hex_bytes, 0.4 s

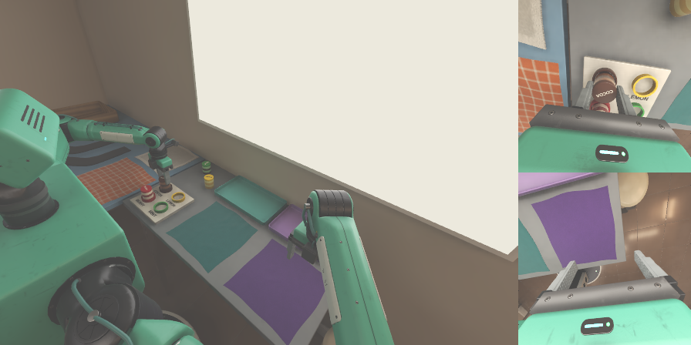R 159 529 344, 0 100 0, 76 0 -65, 110. L -390 650 843, -1 100 1, 76 1 -65, 43. Base. Camera 725, 3 57 82, 100 -5 0

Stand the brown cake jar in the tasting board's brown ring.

8008008008008008000007FA807879800800800A8D800800800
